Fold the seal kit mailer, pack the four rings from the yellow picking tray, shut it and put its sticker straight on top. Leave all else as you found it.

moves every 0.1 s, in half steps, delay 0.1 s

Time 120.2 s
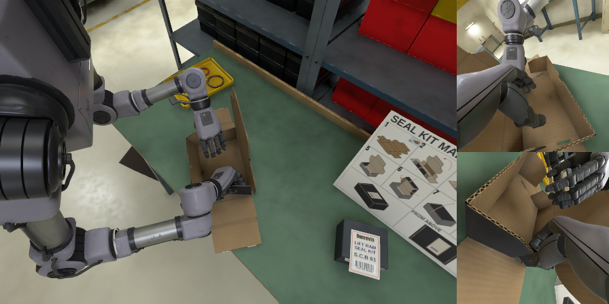C559 R489697336550586498506499600000t514540623i521552625m505552624r489552620l471550610e396645279 L466683370499600495464505593060t515490625i524415626m505415625r486414622l464416610e383649390

L478496497492468500500t500501500i500501500r500501500
L478498495492470500500t500498500i500502500m500502500r500501500
L478498497491468502500t500502500i500500499m500501500
L478496495491468502500
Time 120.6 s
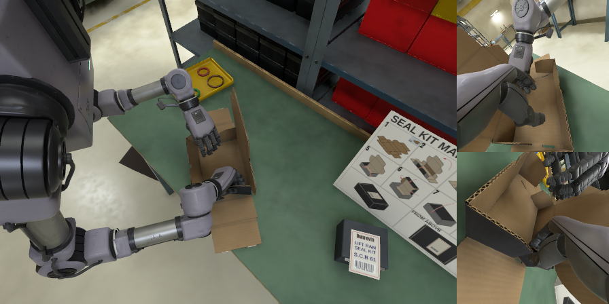C559 R489697336550586498506499600000t514540623i521552625m505552624r489552620l471550610e396645279 L461682369500599488443510582055t515488625i524418626m505418625r486417622l464417610e371646390

L476496497492468500500i500499500
L478498497492470500500
L478498497492468500500
L478498495492468500500
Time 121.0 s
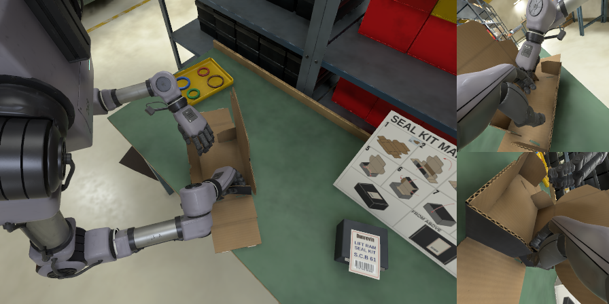C559 R489697336550586498506499600000t514540623i521552625m505552624r489552620l471550610e396645279 L457681368503598482425514565055t515488625i524417625m505418625r486417622l464417610e359641388

L478502495491470502500
L480508498491472502500
L488524499496480501500
L496546499498492500500
